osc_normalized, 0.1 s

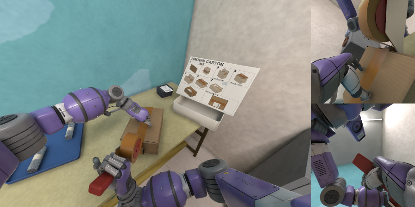R 295 130 244, 44 74 50, 1 -57 83, 0, tips 16 56 113, 21 39 77, 5 34 74, -9 27 69. L 526 -26 118, 29 -24 -93, 62 78 -1, 44, tips 12 -6 124, 14 -86 125, 6 -44 73, -10 -40 64. Base. Camera 130 -15 547, 78 -15 -60, -19 -98 0

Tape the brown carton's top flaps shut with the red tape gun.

[-0.001, 0.001, 0.003, 0.000, 0.000, 0.000, 1.00, 0.000, 0.000, 0.000, 0.000, 0.000, 0.000, 0.000, 0.000, 0.000, 0.000, 0.000, 0.000, 0.000, 0.000, 0.000, 0.000, 0.000, 0.000, 0.09, 0.000, 0.000, 0.000, 0.000, 0.000, 0.000, 0.000, 0.000, 0.000, 0.000, 0.000, 0.000, 0.000, 0.000, 0.000]
